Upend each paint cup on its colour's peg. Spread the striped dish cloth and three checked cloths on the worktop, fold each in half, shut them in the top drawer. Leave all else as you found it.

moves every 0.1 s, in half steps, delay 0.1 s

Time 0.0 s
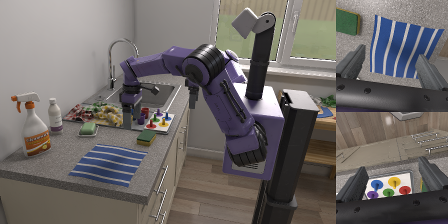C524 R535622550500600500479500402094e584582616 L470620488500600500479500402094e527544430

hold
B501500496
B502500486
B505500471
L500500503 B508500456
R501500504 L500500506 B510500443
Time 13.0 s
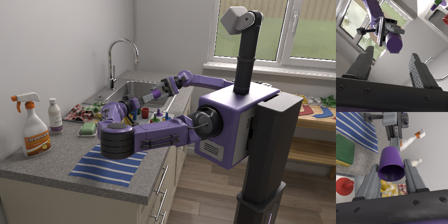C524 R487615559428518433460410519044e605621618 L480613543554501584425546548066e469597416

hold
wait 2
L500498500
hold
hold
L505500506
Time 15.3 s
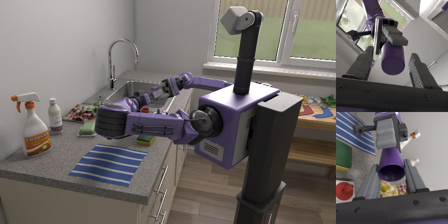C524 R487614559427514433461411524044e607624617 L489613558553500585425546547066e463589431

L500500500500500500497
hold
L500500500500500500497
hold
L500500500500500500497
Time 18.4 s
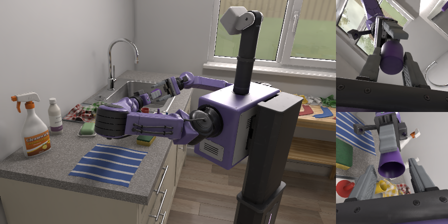C524 R488614561427514433461411524060e609624617 L489613558553500585425546547041e463589431

R533500546500498503500
R523498535 Le499512496
Le496534493
Le497542487
Le497550487
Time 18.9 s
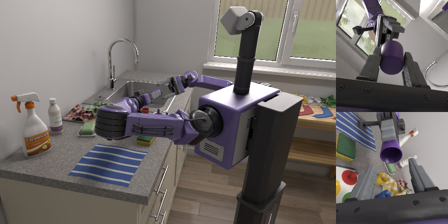C524 R494614569427513433462411524060e615625617 L489613558553500585425546547041e463591431

Le498546489
Le499542490
Le499540493
Le499540496
R500500500 Le499536496
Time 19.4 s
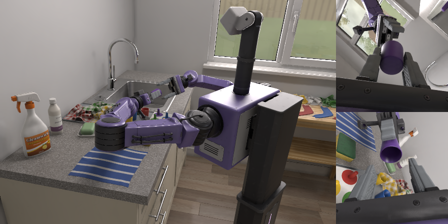C524 R494614569427513433462411524060e615625617 L489613558553500585425546547041e462600428

Re500500500 L499500499e502536496
Re500500500 Le502534496
R504500507 L500500500497500500500
R513500523 L500502503492496499500e503512497
R516500539503500497500 L498502504484492500500
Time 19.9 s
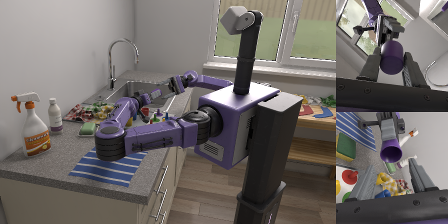C524 R494614569427513433462411524060e616625617 L489613558553500585425546547041e462607428

R517502549509500495500 L498504507479488500500
R514504552515500492500 L499504508476486500500
R512506553520498490500 L498506510473484500500
R509508556523498487500 L498508510472484498500
R511508557526498485500 L498508510469482498500
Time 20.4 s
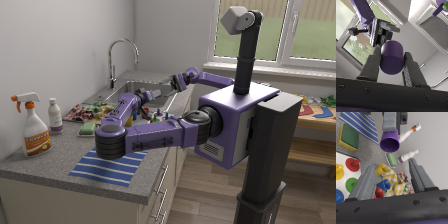C524 R497615579428520434459411518060e619622618 L488614559546512588422552534041e462604427

R511508560529498485500 L498508510466482498500
R512510562532498482500 L497508511465480499500
R513510563532498482500 L497508511463480498500
R512510564534498481500 L498508513462478499500
R512510564537498481500 L497508511460478498500
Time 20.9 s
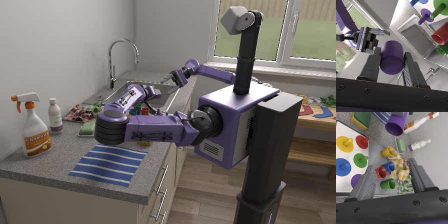C524 R500617591432541439449414499060e618615619 L488616561535533588419558511041e463592430

R513512566538498480500 L495508512460476498500e523396541
R513510566540498478500 L494510511460476498500e527402546
R513510566540498478500 L497510511459476499500e532404552
R513510566540498478500 L497508511459476499500
R514510567540498478500 L497508511459476499500
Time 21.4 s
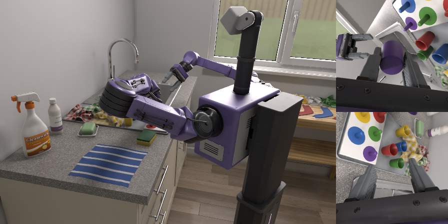C524 R502619604441565452437426477060e615606620 L487618564523556580421558482041e467572438

R514508567540498478500 L498508513460476500500
R513508566540498478500 L499508511462478499500
R512508564540498478500 L499508511462478499500
R512508562540498478500 L499506511463480498500
R512506562540498478500 L501506513463480498500
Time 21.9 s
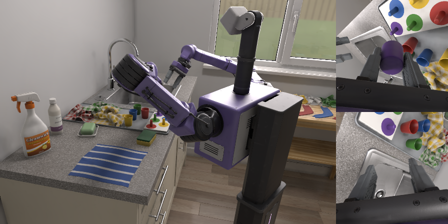C524 R505621618453584472428445458060e610598619 L487620566511576564426549454041e476556451

R512504559538498480500 L501506513463480498500
R512504556538498480500 L502508517465480499500
R512504553537498481500 L504514523467482499500
R510504550535498482500 L505520533470484500500
R510502547532498482500 L507526542470484500500
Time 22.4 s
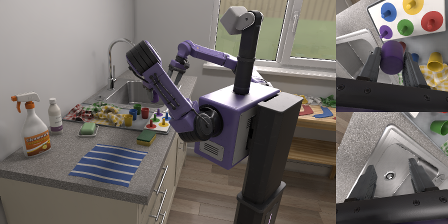C524 R508623630467594496422470445060e606590618 L487622570504590543435535433041e484548465

R509502543531498483500 L510530550470482500500
R509500540526498485500 L511534554469482498500
R506502534525498486500 L512536556470482497500
R505500530522498489500 L512538556472484498500
R504500523519498491500 L511538554473484500500
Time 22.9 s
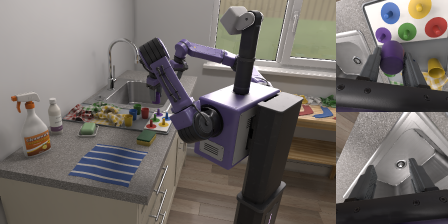C524 R510623639478596515421491439060e603586616 L489628579501598522444519419041e491550487

L511534552476486500500
R502498506506500498500 L510530547477488499500
R501500501 L509524537480488499500
L507518526484492500500
hold
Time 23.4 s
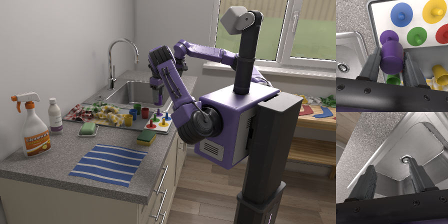C524 R510623642482596523421500439060e602584616 L491635590501600504453504412041e497561506

L502504506497498500500
hold
hold
hold
L499508499
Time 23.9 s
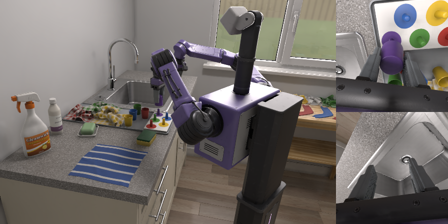C524 R510623642482596523421500439060e602584616 L492636592501600500455500411041e499564510

L499516499
L499526499e493510504
L499534501e493514507
L499540501499498501500e493516507
L500540500
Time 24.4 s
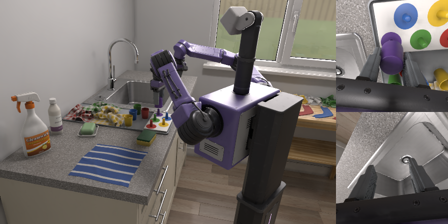C524 R510623642482596523421500439060e602584616 L491640592501600500455500411041e498565510

L500536500
L501530499
L500518500
hold
hold
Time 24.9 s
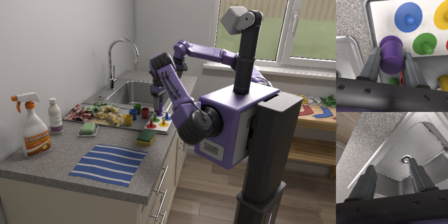C524 R510623642482596523421500439060e602584616 L491647592500600500456500410041e497567512

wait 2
L501502499
L501504499
L500508500
L500508500
L500510500
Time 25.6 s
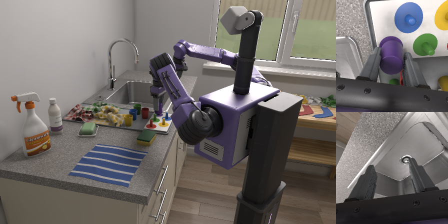C524 R510623642482596523421500439060e602584616 L491648592500600500456500410041e497568512

L501512499
L501512499503502500500
L501512499
L500508500
L500506500500500500500
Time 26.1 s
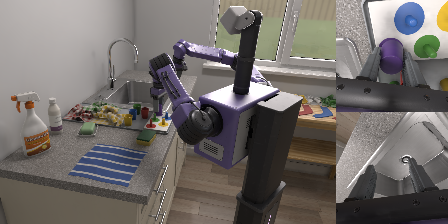C524 R510623642482596523421500439060e602584616 L492650592500600501455500411041e497568512

hold
hold
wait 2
L500500500
L500502500
L500504500
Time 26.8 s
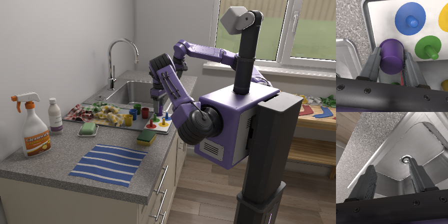C524 R510623642482596523421500439060e602584616 L492651592500600501455500411041e497568512

L500506500
L500506500
L501506499
L500508500
L500500500
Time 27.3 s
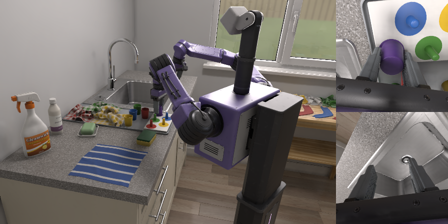C524 R510623642482596523421500439060e602584616 L492651592500600501455501411041e497569512

hold
hold
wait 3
L501500499500500500515
hold
hold
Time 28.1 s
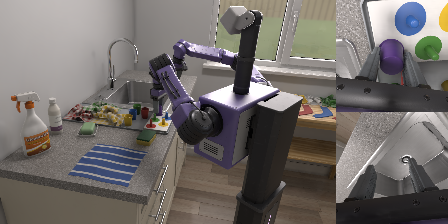C524 R510623642482596523421500439060e602584616 L492652592500600500455500411055e497569512

hold
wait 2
L500482500
L500466500
L500444500
L500432500
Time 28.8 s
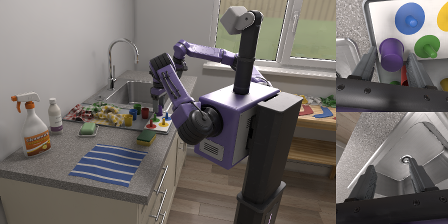C524 R510623642482596523421500439060e602584616 L492648592500600500455500411056e497568512

L500426500
L499430499
L495444488503502500500
L490456477510506499500
L484464461517510501500
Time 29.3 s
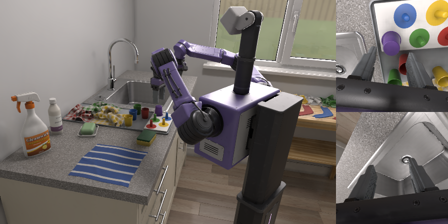C524 R510623642482596523421500439060e602584616 L491635591500600501455501411056e499563509

L480468448523512501500e464446414
L477468438525514502500
L476470431527516500500
L472472423528518502500
R499500499 L471474419530518500500
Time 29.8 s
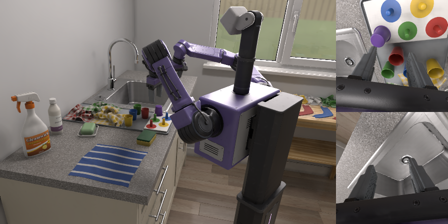C524 R510623642482596523421500439060e602584616 L487628580500598518447515417056e492552492

R491502490500498500500 L471474416531518502500
R480504478500494500500 L471476416533518501500
R470506463500492500500 L471478416533518501500e456514357
R460508452500490500500 L472480420533518501500e456530360
R451510442500488500500 L473482428530518500500e460544367
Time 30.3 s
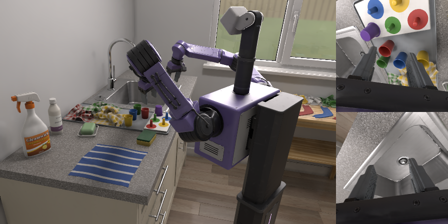C524 R507624638481596522423500436060e600584615 L480623563503591540436533430056e483548463

R443510436500486500500 L477484435530518500510
R436510428500486500500 L481488445528518502500
R432512424500484500500 L484490455531518502500e465580397
R428514416500484500500 L484492461531518502500e460600404
R426516413500484500500 L485494462533520501500e462618406
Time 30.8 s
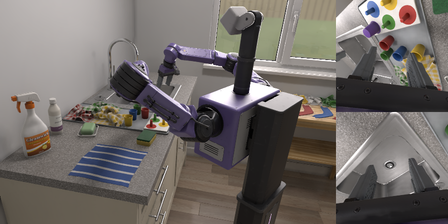C524 R495626624479596521430500429060e590584613 L476620551509580559428546448056e476560438

R423516410500484500500 L485494462534520502500e470630415
R422516409501484501500 L487494464534520502500e481636418
R422516409501482501500 L487492464534518502500e493636426
R423518410500482503500 L485492462535518501500
R424518412499484501500 L485492462535520501500
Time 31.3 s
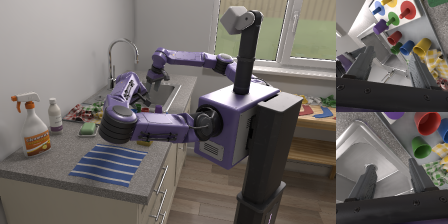C524 R478630606477596519438501421060e576585606 L473619543518564575422555471066e470586420

R427518415499484501500 L485490462537520502500
R433520418500486500500 L487490464537520502500
R439520426500486500500 L488490465537520502500
R444520434501486501500 L489492467535520501500
R450520443501486501500 L489492467534520502500
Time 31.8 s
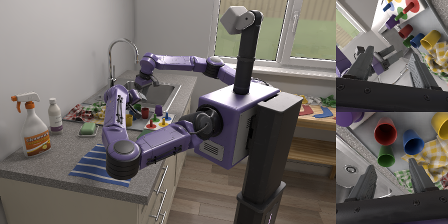C524 R464633589476596516447500415060e561587595 L470617535529543586419558498066e475607409

R457520452500488500500 L491492468534520502500
R465522461500492500500 L492490470534520502500
R480524475 L490490471531518502500
R491528487 L492490473530518500500e515526492
R497534497499498501500 L493492474528516502500
